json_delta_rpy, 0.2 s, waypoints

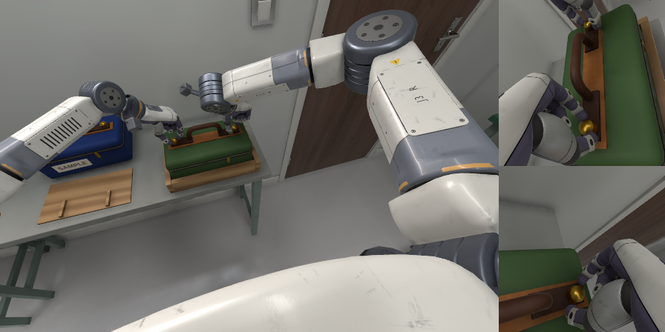R 627 -127 158, 0 0 -100, 75 -66 0, 16, tips 15 24 124, 15 70 126, 7 42 71, -10 40 64, -22 40 57. L 627 74 158, -1 0 -100, -40 92 0, 6, tips 17 -32 124, 16 -64 125, 7 -43 72, -9 -40 63, -21 -39 57. Base. Camera 119 -22 633, 56 -18 -81, -30 -95 0

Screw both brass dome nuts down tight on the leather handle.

{"right": {"position": {"x": 0.4, "y": -0.5, "z": 0.0}, "rotation": {"roll": 0.4, "pitch": -0.3, "yaw": 22.8}, "thumb": {"thumb_x": 0.2, "thumb_y": 0.1, "thumb_z": 0.0}, "index": {"index_x": -0.5, "index_y": 0.5, "index_z": 0.0}, "middle": {"middle_x": 0.0, "middle_y": 1.0, "middle_z": 1.9}, "ring": {"ring_x": 0.1, "ring_y": -0.2, "ring_z": 1.4}, "little": {"little_x": 0.3, "little_y": -0.2, "little_z": 0.8}}, "left": {"position": {"x": -0.3, "y": -1.2, "z": 0.1}, "rotation": {"roll": 0.1, "pitch": 0.0, "yaw": -21.8}, "grip": 0.00, "thumb": {"thumb_x": -1.0, "thumb_y": -10.4, "thumb_z": -3.0}, "index": {"index_x": 1.5, "index_y": 10.4, "index_z": -3.1}, "middle": {"middle_x": 0.0, "middle_y": 0.0, "middle_z": -2.3}, "ring": {"ring_x": -0.1, "ring_y": -0.3, "ring_z": -2.1}, "little": {"little_x": 0.0, "little_y": 0.0, "little_z": -1.9}}, "base": {"forward": 0.0, "left": -0.1, "turn_left": 0.0}}
